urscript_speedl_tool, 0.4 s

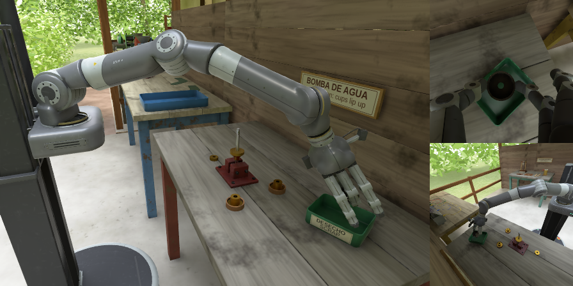R 360 405 612, 52 86 0, 0 0 -100, 52, tips 0 -39 175, 30 100 174, 0 36 178, -30 100 174. Camera 1334, 0 40 92, 100 -1 0

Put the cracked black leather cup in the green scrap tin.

speedl(in_tool([-0.015, 0.014, 0.057, -0.01, -0.01, 0.01]), a=5)
rq_move(193)
set_thumb([0.000, 0.000, 0.000])
set_index([0.000, 0.000, 0.000])
set_middle([0.000, 0.000, 0.000])
set_ring([0.000, 0.000, 0.000])
